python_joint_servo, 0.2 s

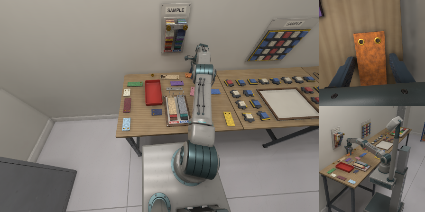R joints 16 75 -8 32 14 74 -107, 750 -195 15, 1 11 -99, 100 -8 0, 59. Torso joints 496. Base. Head -5 56. Camera -6 144 695, 56 -5 -83, -9 -100 0
arm.servo_j([0.272, 1.315, -0.133, 0.564, 0.241, 1.298, -1.864])
arm.gripper.move(0.059)
torso.move(0.496)
base.move(0.000, 0.000, 0.000)
head.move(-0.086, 0.978)

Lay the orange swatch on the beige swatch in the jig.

arm.servo_j([0.272, 1.316, -0.133, 0.562, 0.241, 1.298, -1.864])
arm.gripper.move(0.019)
